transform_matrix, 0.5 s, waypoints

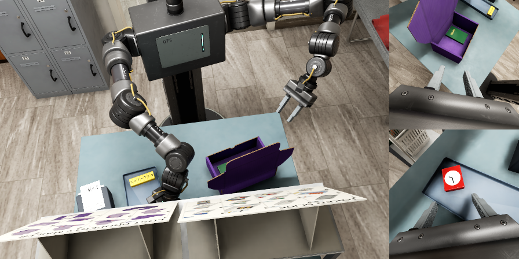R 732 -272 47, 37 -45 -81, -77 -64 0, 81. L 520 278 181, 23 -60 -76, -93 -37 1, 45. Base. Camera 1204 -175 1279, -55 9 -83, 27 96 -8
right matrix: 0.519 -0.769 0.373 0.732 -0.621 -0.639 -0.454 -0.272 0.587 0.004 -0.809 0.047; gripper: 0.081
left matrix: 0.285 -0.930 0.230 0.520 -0.710 -0.367 -0.602 0.278 0.644 0.008 -0.765 0.181; gripper: 0.045
base: 0.000 0.000 0.000

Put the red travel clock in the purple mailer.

right matrix: 0.518 -0.770 0.372 0.771 -0.622 -0.638 -0.454 -0.326 0.587 0.004 -0.809 0.022
left matrix: 0.285 -0.930 0.231 0.520 -0.710 -0.367 -0.601 0.278 0.644 0.008 -0.765 0.181
